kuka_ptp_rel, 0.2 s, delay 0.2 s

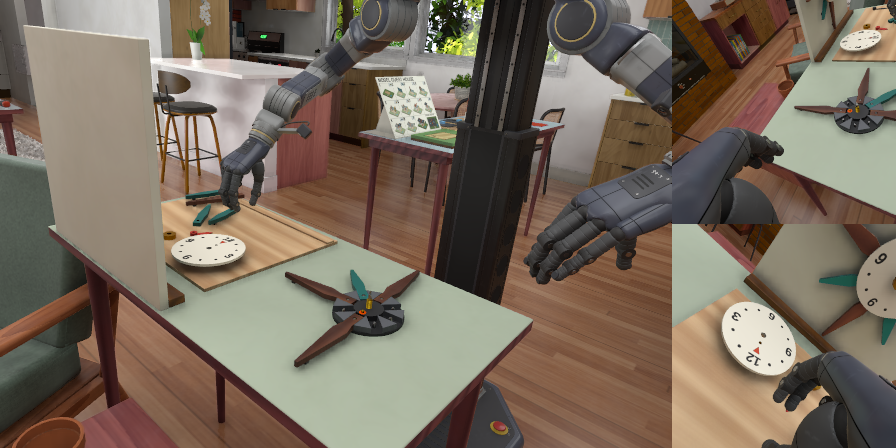R joints 100 58 -119 111 29 -45 30, 399 -316 861, 1 -4 -100, 100 5 1, 35, tips 15 22 124, 24 72 125, 6 72 126, -10 40 66, -21 39 60. L joints 85 59 -71 84 93 -86 -41, 419 370 984, -16 -20 -97, -77 64 0, 96, tips 15 12 123, 21 -106 124, 4 -106 125, -13 -107 122, -28 -104 102. Torso joints 643. Base. Camera 1006 496 1217, -70 -62 -37, -68 73 6

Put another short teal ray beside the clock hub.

R: PTP_REL {A1 -1.61, A2 -1.41, A3 3.03, A4 -2.88, A5 -4.75, A6 -8.25, A7 13.02}
R: GRIP(35.7)
L: PTP_REL {A1 0.02, A2 0.08, A3 0.07, A4 0.03, A5 0.08, A6 -0.08, A7 0.04}
SET_torso({t1 -0.8})
